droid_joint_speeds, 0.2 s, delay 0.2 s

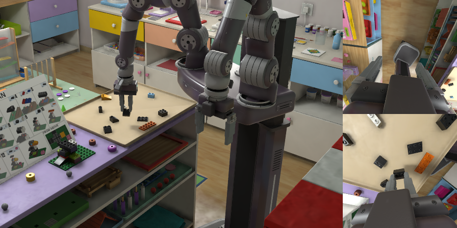R joints 52 15 69 85 -1 11 76, 237 -415 849, 0 0 -100, -81 59 0, 24. L joints 21 8 2 138 0 33 -3, 301 281 1075, 0 0 -100, 30 -95 0, 94. Torso joints 776. Base. Camera 1082 1265 1777, -48 -75 -45, -85 53 1

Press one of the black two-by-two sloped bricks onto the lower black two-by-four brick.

[-0.65, 0.18, -0.25, -0.24, -0.10, 0.30, 1.09, 0.86, 0.01, 0.00, 0.00, 0.00, 0.00, 0.00, -0.01, 0.00, 0.000, 0.000, 0.000, 0.00]
